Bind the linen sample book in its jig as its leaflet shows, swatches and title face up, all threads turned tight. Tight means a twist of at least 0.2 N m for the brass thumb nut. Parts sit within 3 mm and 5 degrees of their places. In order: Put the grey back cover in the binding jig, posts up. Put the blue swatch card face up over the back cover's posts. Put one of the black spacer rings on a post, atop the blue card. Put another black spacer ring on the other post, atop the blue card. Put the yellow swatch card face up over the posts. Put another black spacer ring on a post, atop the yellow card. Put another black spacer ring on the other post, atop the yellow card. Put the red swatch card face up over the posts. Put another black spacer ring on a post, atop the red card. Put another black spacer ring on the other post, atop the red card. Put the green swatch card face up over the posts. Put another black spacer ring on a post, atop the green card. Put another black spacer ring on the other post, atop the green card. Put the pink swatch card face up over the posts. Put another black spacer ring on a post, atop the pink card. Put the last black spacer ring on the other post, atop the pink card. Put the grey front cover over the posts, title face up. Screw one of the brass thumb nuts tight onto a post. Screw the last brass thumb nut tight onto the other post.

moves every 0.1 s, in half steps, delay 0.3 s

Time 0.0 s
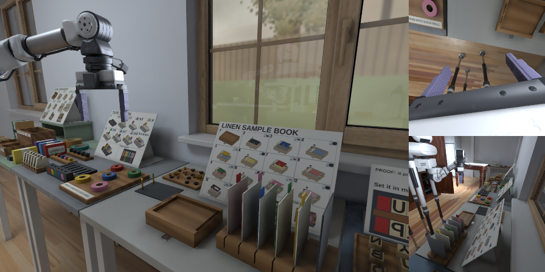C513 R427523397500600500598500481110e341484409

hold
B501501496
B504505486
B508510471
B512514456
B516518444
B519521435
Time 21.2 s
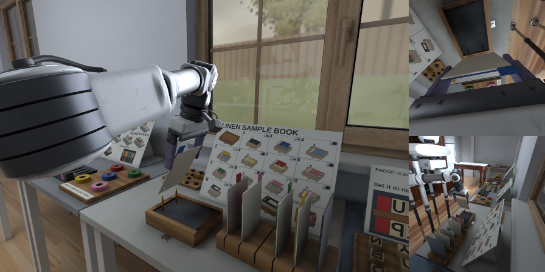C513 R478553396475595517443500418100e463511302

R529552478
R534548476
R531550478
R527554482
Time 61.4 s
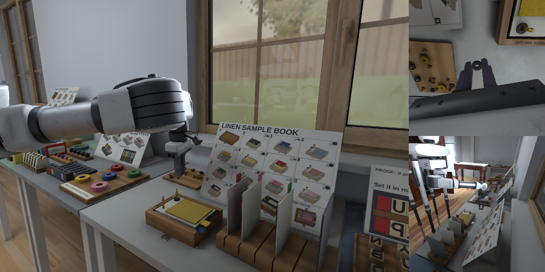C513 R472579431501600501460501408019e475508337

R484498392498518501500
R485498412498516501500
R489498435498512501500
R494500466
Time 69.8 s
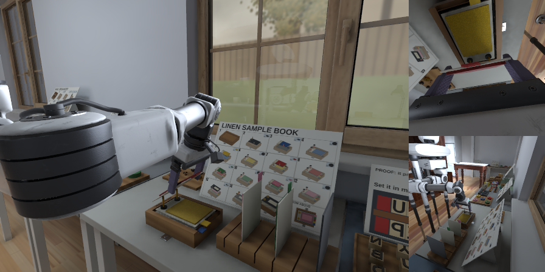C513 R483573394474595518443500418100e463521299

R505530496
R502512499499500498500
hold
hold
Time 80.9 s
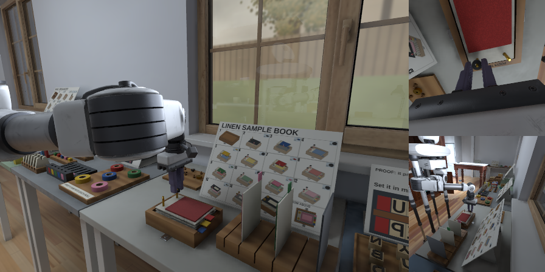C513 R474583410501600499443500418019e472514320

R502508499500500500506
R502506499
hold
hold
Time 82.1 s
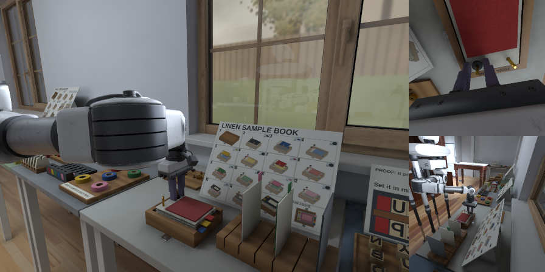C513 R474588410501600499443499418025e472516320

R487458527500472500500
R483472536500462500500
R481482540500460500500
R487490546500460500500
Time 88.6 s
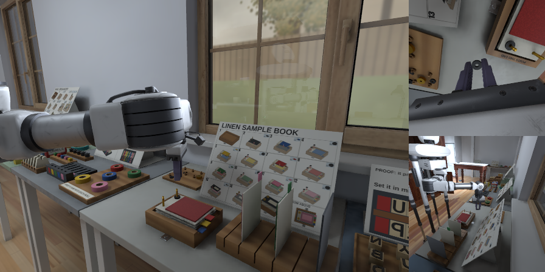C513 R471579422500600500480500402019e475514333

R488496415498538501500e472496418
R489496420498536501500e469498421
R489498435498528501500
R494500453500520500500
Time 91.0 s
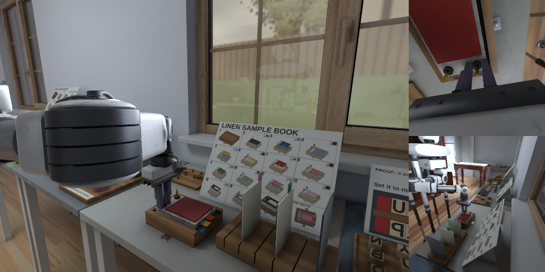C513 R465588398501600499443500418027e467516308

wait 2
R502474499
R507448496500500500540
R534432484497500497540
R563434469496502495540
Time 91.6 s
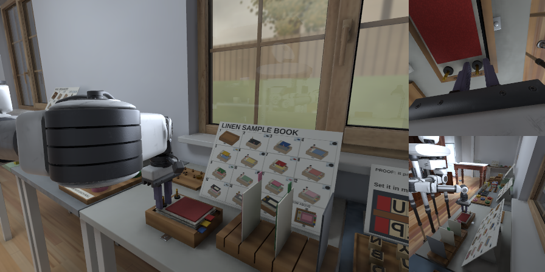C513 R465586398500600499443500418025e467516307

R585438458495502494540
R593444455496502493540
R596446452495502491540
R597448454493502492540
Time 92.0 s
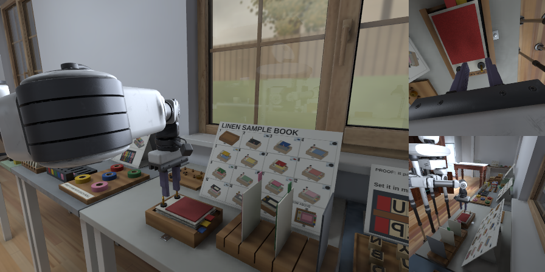C513 R477573392503600497443500418047e464508303

R599450452493502492534
R599452452495502491500
R600454451494502490500
R600460451492502491500
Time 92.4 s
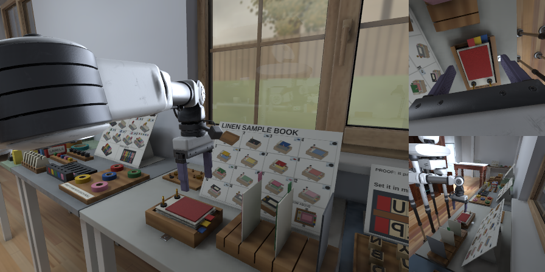C513 R497562383508599494442500419105e461503301

R602468450492502491500
R605474450494502490500
R605482450494502490500
R600492451495502491500
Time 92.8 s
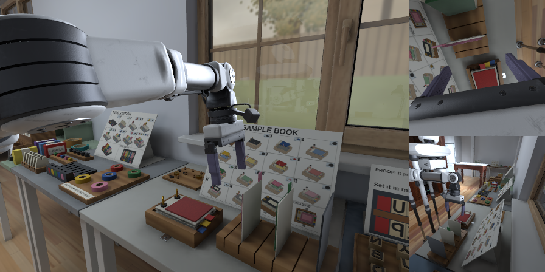C513 R517554372514598489440499420110e460499302

R582502461496500493500
R562506471496500493500
R532506485
R512502495
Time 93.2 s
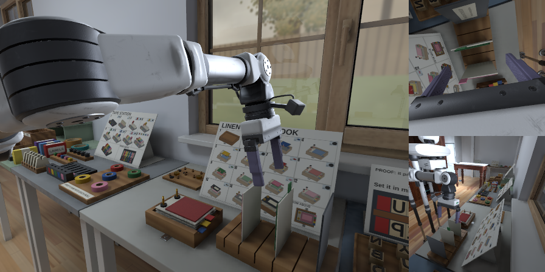C513 R537551363519597486440500420110e463500306

hold
hold
R498518501500502500500
R500536503
R500560503
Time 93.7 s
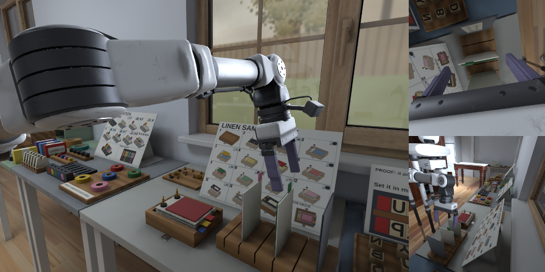C513 R541552361521597485440500420110e463500307

R500572500
R499574498e508544493
R499564498500500500496
R498544501
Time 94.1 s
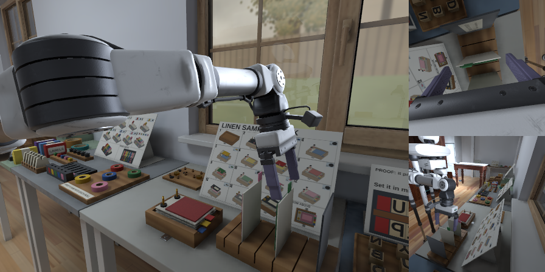C513 R541561361521597484439500421110e464505306

R500524500
R500510500
hold
R500500500500500500496
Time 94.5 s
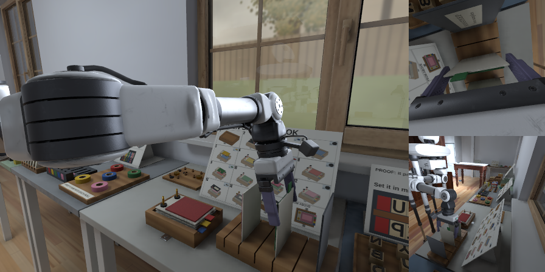C513 R541572361521597484439500421110e465511305

hold
R500500500500500500496
hold
R500500500500500500496
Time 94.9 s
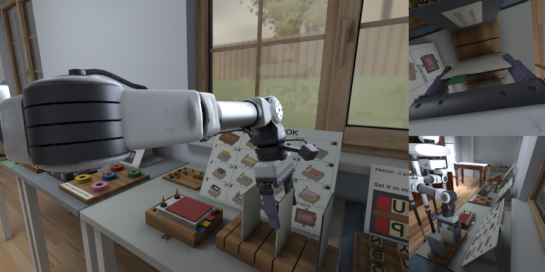C513 R541573361521597484439500421102e465511305

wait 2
R500480500
R500460500
R500446500
R495448497
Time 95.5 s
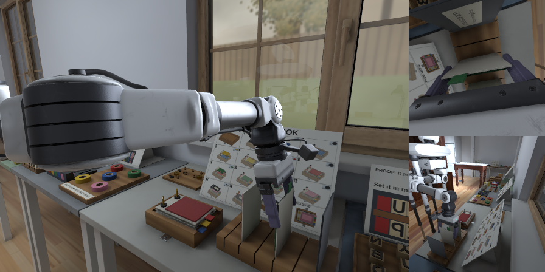C513 R541573361521597484439500421100e465510305

R473452484503500503500
R446456465502500506500
R424460449504500507500
R408466442505500509500
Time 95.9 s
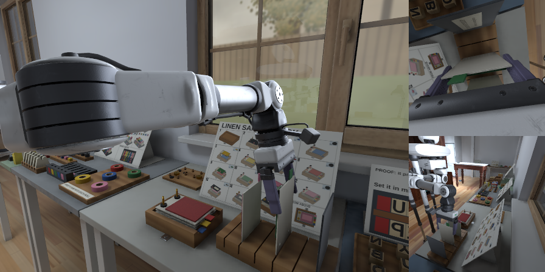C513 R540562360521597484439500421100e463505304

R399470444508498512500
R398472458509498513500
R405480505513498518500
R413488559517498523500
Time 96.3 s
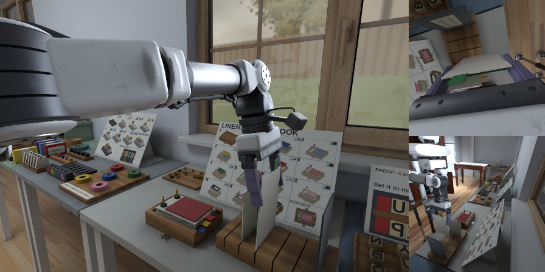C513 R522554349515598489439500420100e451501289

R426498595516498525500
R435502606516498525500
R439504610518496524500
R439504610517496523500
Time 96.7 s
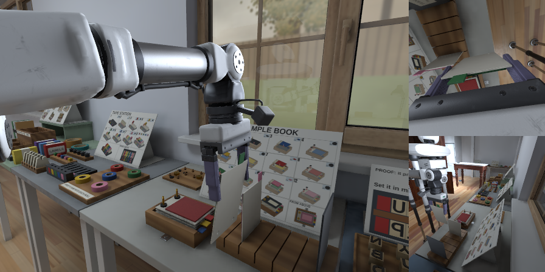C513 R506551354504600497440500420100e448501286

R440506612517498523500
R441506609517498523500
R434510601514498520500
R431516591512498514500
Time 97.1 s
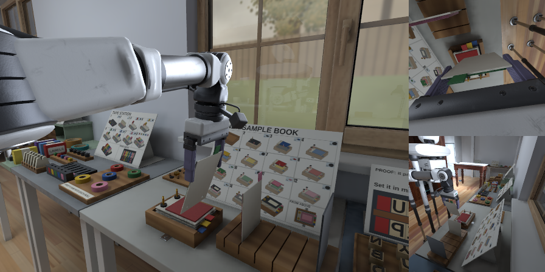C513 R491552379485598510442499418100e456505294

R441534566507500508500
R460554537504500505500
R492562507
R516558488
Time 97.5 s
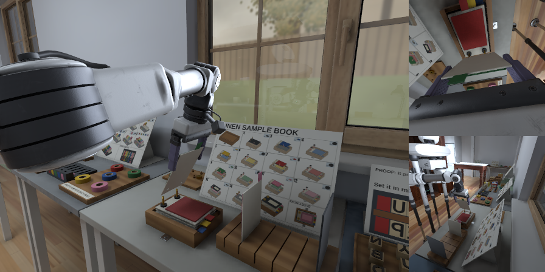C513 R479554396476596517443500418100e463510302

R531552478
R534548476
R531550478
R524554482
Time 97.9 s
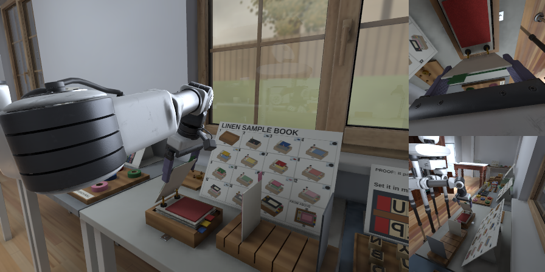C513 R478566398474595518443500418100e463517301

R518554487
R512548492499500496500
R505530496499500498500
R502512499
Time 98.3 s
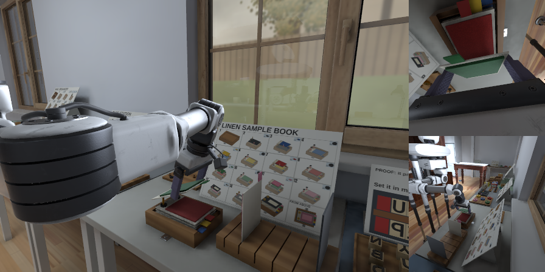C513 R484577393474595518443500418100e463522299

hold
R500500500500500497500
hold
hold
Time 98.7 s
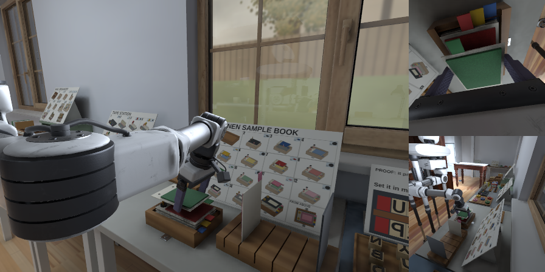C513 R485582393474595518443500418099e463524299

R509502495
R519504489500500503500
R519504489
R512504492
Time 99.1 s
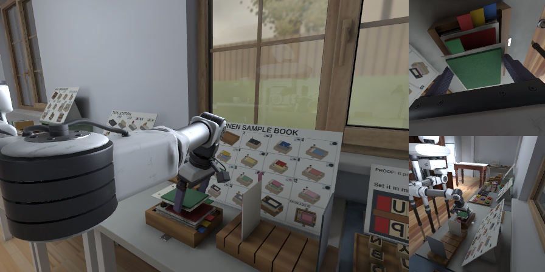C513 R485582393475595518443500418099e462524299

R506506498
R502508499
R498518501497500497500
R498526501498500494510
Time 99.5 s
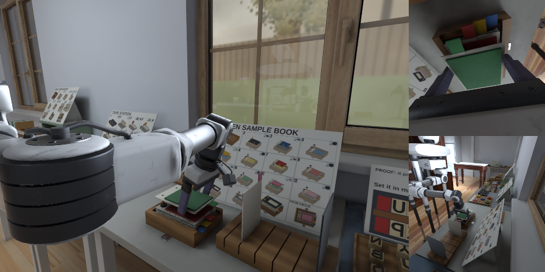C513 R488583391474595518443499418099e463525299

R500522500498500494508
R500512500497500497500
R500504500
hold
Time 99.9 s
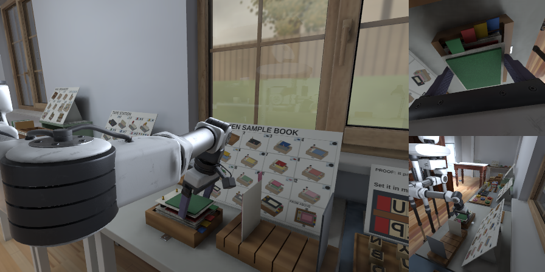C513 R488587391476596517443500418099e463526299

hold
hold
hold
hold
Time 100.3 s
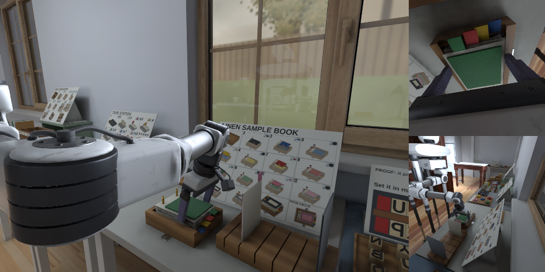C513 R488588391477596515443499418107e463526299

R498474501
R497452508500502500460
R486450539496514498460
R476466571490526498460
R469480593490534498500
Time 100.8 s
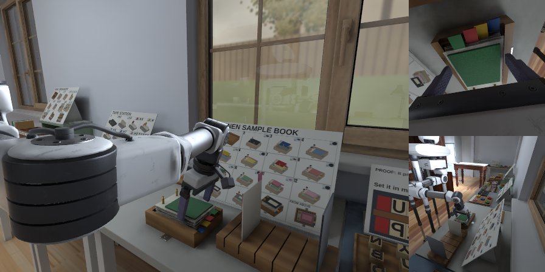C513 R488583391477596516442500418107e463523299

R467488597490536498500
R466494595490538498460
R467498597489538496460
R467504597490538495460
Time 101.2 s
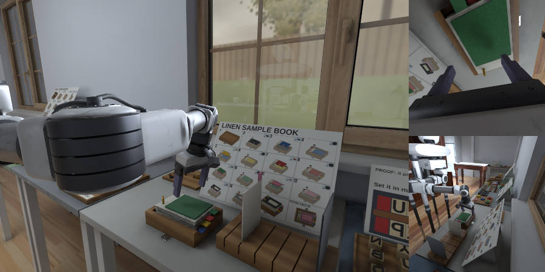C513 R482578408482597513426495433078e469517312

R466506598492536497460
R464510597492536497466
R466512595492538497500
R466518595490538495500
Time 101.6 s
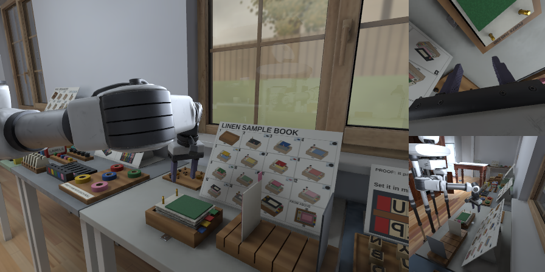C513 R475578428488599510411493455045e475512332

R467522597492538494500
R467526597492538494500
R466528595493538495500
R467532594493536495500
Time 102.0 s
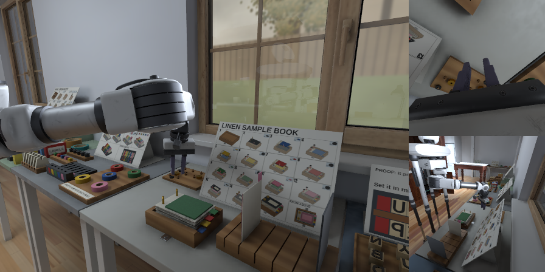C513 R468582448493600506402494481025e476510354

R468534588495534494500
R475528572496528495500
R482520553497520497500
R491512526499512498500
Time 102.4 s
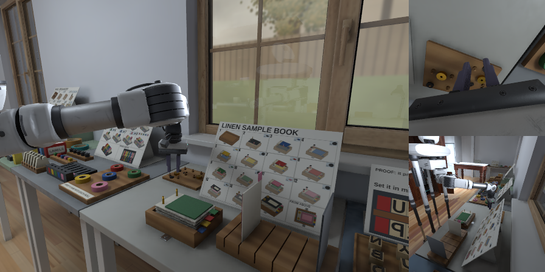C513 R461588467498600501400498507025e472512377

R495504510
R500500500
hold
R500502500
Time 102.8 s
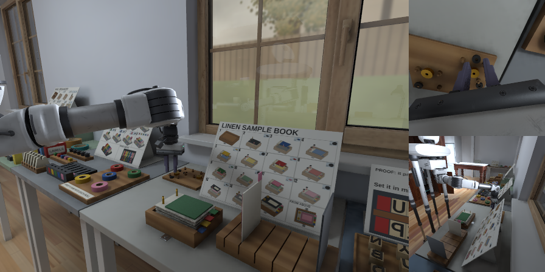C513 R459591474500600500402500517025e469514385

R501514502
R503526500
R502528499
R500524500
R500516500
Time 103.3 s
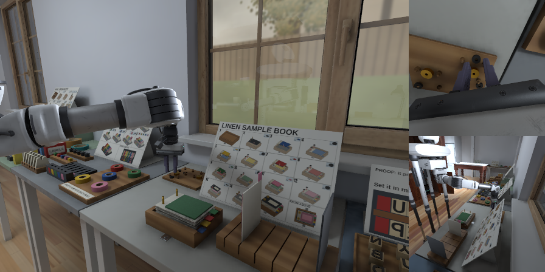C513 R459594474500600500401500517025e469515385

R500510500
hold
R500502500
R500500500500500500489
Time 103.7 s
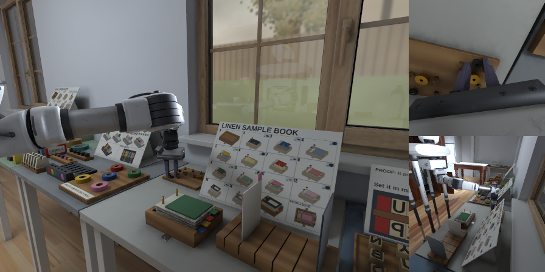C513 R459597474500600500401500517025e469517386

R500502500
hold
hold
hold
hold
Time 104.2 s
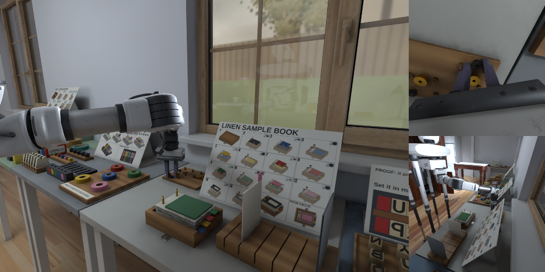C513 R459598474500600500401500517020e469517386

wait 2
R502478496500498500500
R504456486500494500500
R510454465499482498500
R513468441500470500500
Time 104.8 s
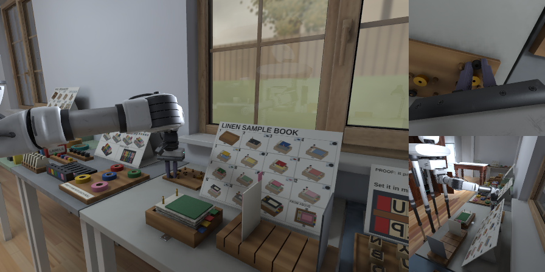C513 R459595474500600500401500516018e469517385

R518476429500464500500
R520478425500464500500
R520480425500464500500
R520480425500462500500
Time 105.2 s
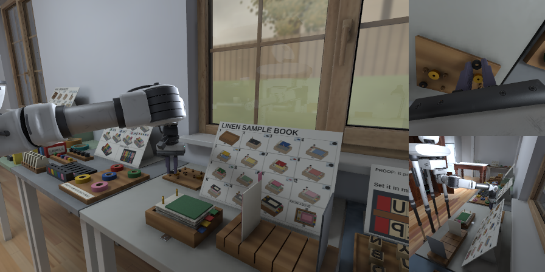C513 R462588462500600500400500495018e472511375

R519480423498462501500
R517480425497464500500
R518480426499464498500
R518482426500462500500
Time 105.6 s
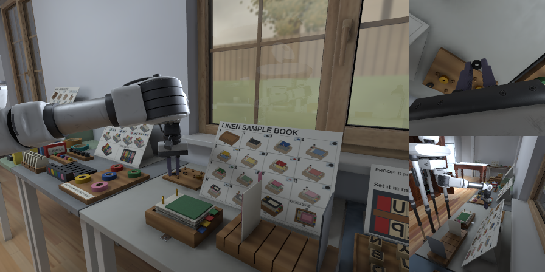C513 R466585448500600501404500472018e475508359

R520484425498462501500
R520486425498464501500
R520486425500464500500
R518488426500464500500
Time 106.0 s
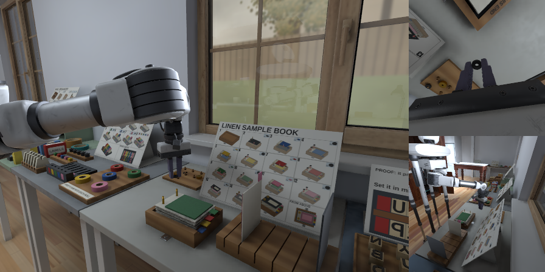C513 R470581433500600500415500448018e475505343

R518490429499464498500
R518494432499466498500
R516494444500472500500
R510496460500480500500
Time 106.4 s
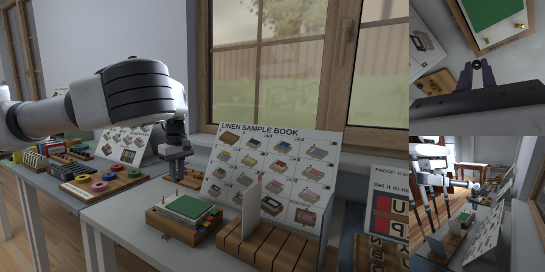C513 R474578416500600500434500425018e472504327

R506500479
R502500493
R500500500498500501500
R500500500
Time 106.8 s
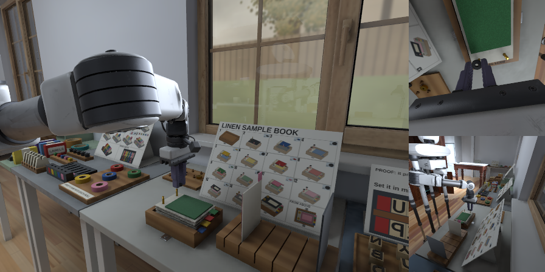C513 R476577409500600501443501418018e470504318

hold
R498502501
R491508505
R484516512503500500500
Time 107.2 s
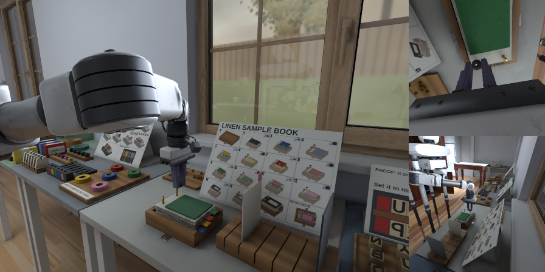C513 R476577408500600500443500418018e470504319

R487518509
R493516504
R498518501
R500520500
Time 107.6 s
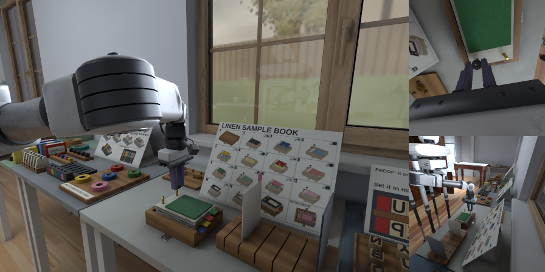C513 R474580410500600501443501418018e470505320

R500524500
R500522500500500500510
R500516500500500500506
R502510499
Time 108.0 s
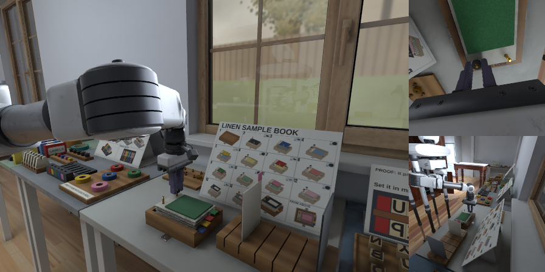C513 R474585410500600501443501418018e471507320

R500504500
hold
hold
hold
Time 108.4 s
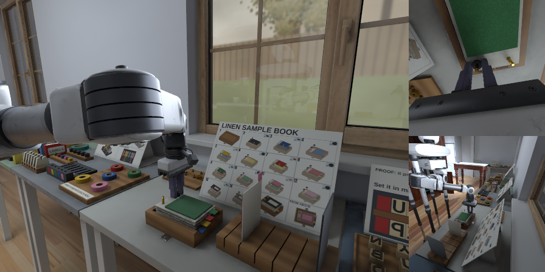C513 R474586410500600501443501418024e471509320

hold
R498476501500498500500
R497454503500494500500
R489454515500484500500
R481472527500472500500
R477486538500462500500
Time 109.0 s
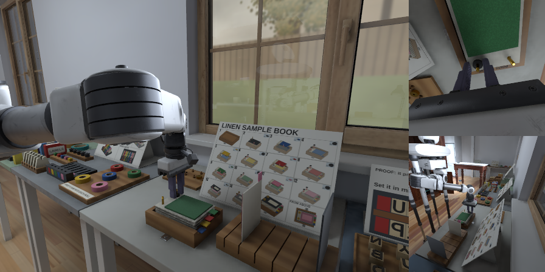C513 R473582410500600501445501417024e471506320

R477492541500460500500
R478498545500460500500
R482502550500462500500
R486504554500462500500
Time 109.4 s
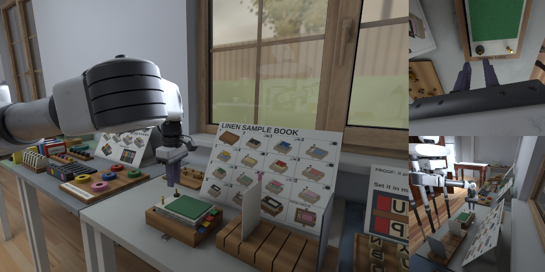C513 R469578417499600501466501406024e472505326

R489504557500462500500
R491506560502462499500
R492508565502462499500
R494512566500460500500
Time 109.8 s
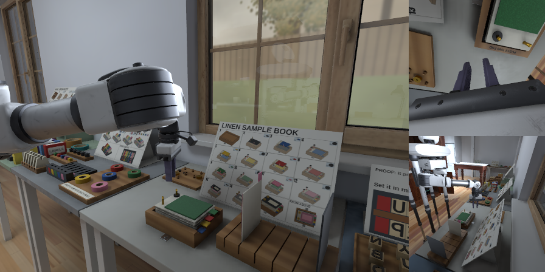C513 R466578426499600501489501401024e475507338

R496512569499460498500
R499514572502462499500
R501514575502462499500
R501516575502462499500
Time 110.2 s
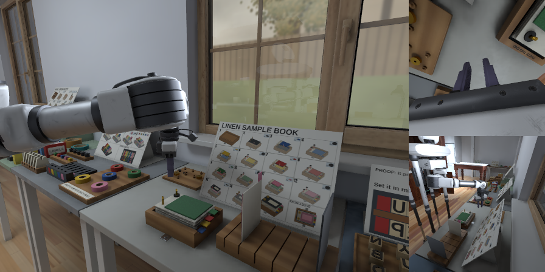C513 R465580440499600500517500402024e476510352

R501516575502462499500
R501516575502462499500
R501516575500460500500
R500516577502460499500
